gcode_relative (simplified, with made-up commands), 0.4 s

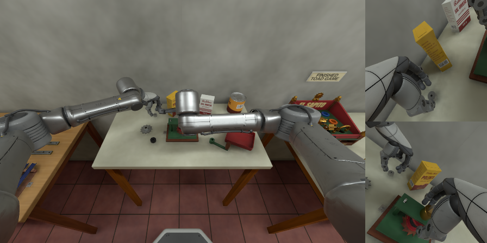R 611 2 855, 4 0 -100, 100 0 4, 49, tips 13 18 134, 26 83 136, 7 83 135, -11 43 71. L 733 158 801, 0 0 -100, -83 56 0, 32, tips 15 -27 134, 26 -75 135, 7 -75 135, -11 -44 72. Base. Head 0 46. Camera 137 1 1341, 69 0 -72, 0 -100 0

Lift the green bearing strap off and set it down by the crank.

T1 G91 G1 X0.0 Y-0.3 Z-0.9 A0.0 B0.0 C0.0 S35.3
T1 M100 (thumb) 1.5 5.7 0.0
T1 M100 (index) 0.0 -8.4 0.0
T1 M100 (middle) 0.0 -7.1 0.0
T2 G91 G1 X0.0 Y0.0 Z0.0 A0.0 B0.0 C0.0 S31.7
